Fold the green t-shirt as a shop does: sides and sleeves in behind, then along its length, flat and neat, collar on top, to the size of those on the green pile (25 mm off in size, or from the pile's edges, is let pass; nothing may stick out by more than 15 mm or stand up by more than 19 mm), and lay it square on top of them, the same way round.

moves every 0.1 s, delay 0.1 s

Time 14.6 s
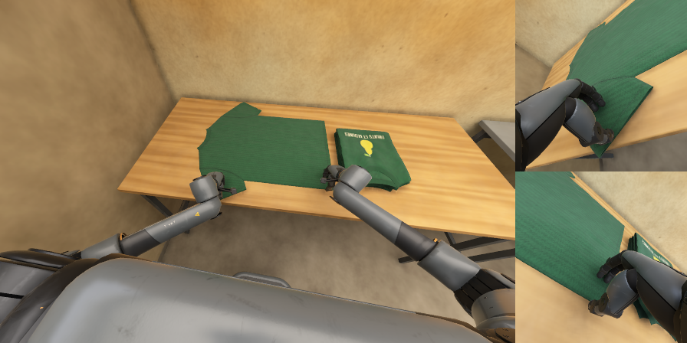C554 R580661353500600500517500599047t517515623i526578624m506579624r485579621e610595247 L462661345500600500509501400048t517485623i526422624m506421624r485421621e399602257 E509554

R500503500 L500503500
R500503500 L500503500
R500503500 L500502499
R500503500 L500502499
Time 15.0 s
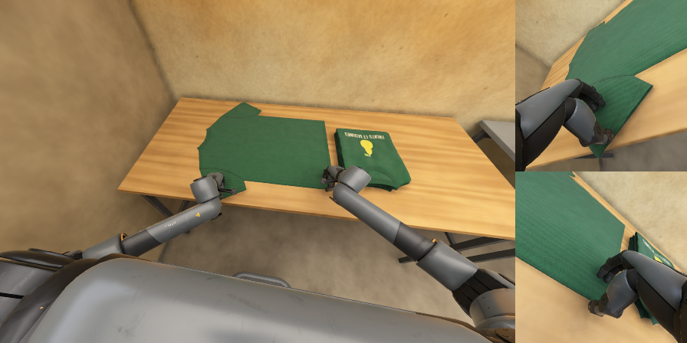C554 R581663353500600499517500599047t517515623i526578624m506579624r485579621e610595247 L462662345500600500509500400048t517485623i526422624m506421624r485421621e399602257 E509554

R500502500 L500503500
R500502500 L500503500
R500502500
hold
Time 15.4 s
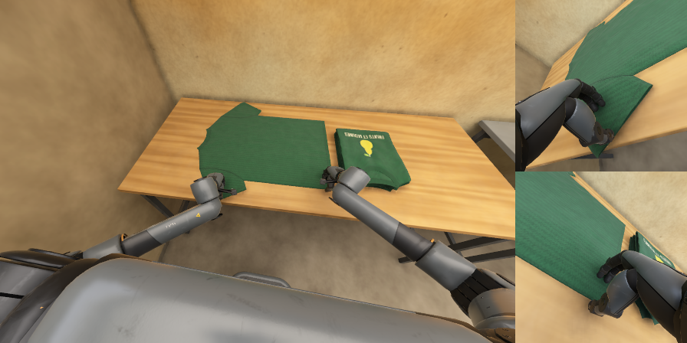C554 R581663354500600500517500599047t517515623i526578624m506579624r485579621e609596247 L462663345500600501509501400048t517485623i526421624m506421624r485421621e400602257 E509554

hold
R500502500 L500503500i500499501
R500503500i500501500
Ri500501501 Lm500499501
R500503500m500501501 Lt500500501
R500504500 L500504500
hold
Li500499500
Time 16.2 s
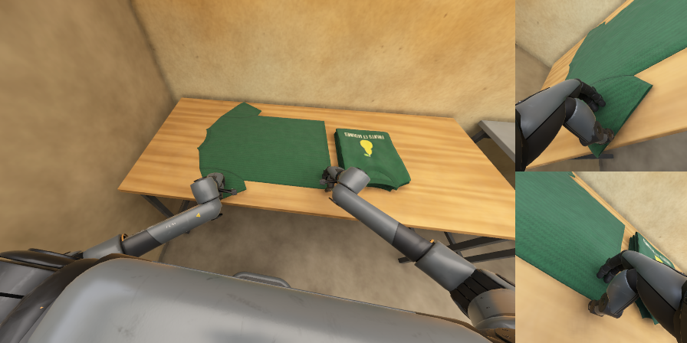C554 R581663354500600501517499599047t517515623i526578625m506579625r485579621e609596247 L462663345500600501509501400048t517485624i526421625m506421625r485421621e400602257 E509554

Ri500502500 Lt500501500
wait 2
Rt500505500i500495500m500495500r500495500 Lt500495500i499505500m500505500r500505500
hold
Rt500505500i499494500m500495500r500495500 L500503500i499506500m500506500r500505500
Rt500504500i499494500m500495500r500495500 Lt501494500i499507500m500506500r500505500
